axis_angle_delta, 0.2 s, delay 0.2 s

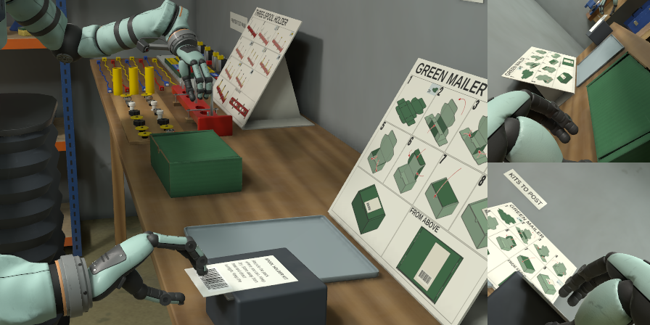R 349 -618 78, 81 16 -56, 55 10 83, 30, tips 13 18 104, 18 60 106, 3 60 105. L 446 137 139, 11 -25 -96, -37 89 -27, 30, tips 13 -18 104, 18 -60 105, 4 -61 105. Base. Camera 284 -1376 446, 16 94 -29, 99 -17 0

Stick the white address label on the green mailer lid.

right position: 1.4 0.2 0.0; rotation: -0.26 0.92 -0.29 0.3; gripper: 3.0; thumb: 0.0 0.0 0.0; index: 0.0 0.0 0.0; middle: 0.0 0.0 0.0
left position: -0.1 0.0 0.0; rotation: -0.95 -0.30 -0.09 0.1; thumb: 0.0 0.0 0.0; middle: 0.0 0.0 0.0
base: 0.0 0.0 0.0
